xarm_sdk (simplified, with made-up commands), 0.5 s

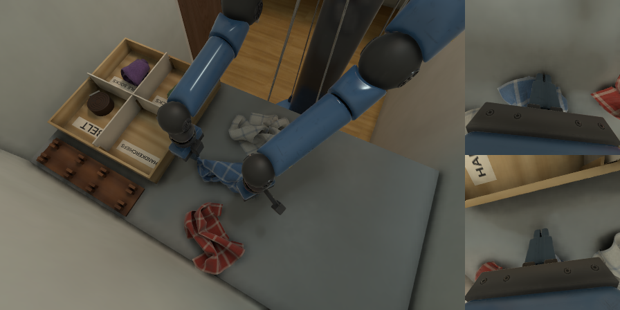R 499 -224 50, 0 0 -100, -100 0 0, 2. L 507 -3 15, 0 -1 -100, 84 -54 0, 2. Base. Camera 665 47 731, -31 -22 -93, -49 87 -4
right.set_servo_cartesian([499.5, -223.8, 50.3, -179.8, 0.2, -90.2])
right.set_gripper_position(16)
left.set_servo_cartesian([506.7, -2.7, 15.0, 179.8, 0.4, 57.1])
left.set_gripper_position(21)
base.move(0.0, 0.0, 0.0)

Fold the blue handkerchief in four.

right.set_servo_cartesian([499.8, -223.6, 50.4, -179.8, 0.2, -90.2])
right.set_gripper_position(39)
left.set_servo_cartesian([508.4, -0.7, 43.6, 179.9, -0.1, 57.1])
left.set_gripper_position(0)
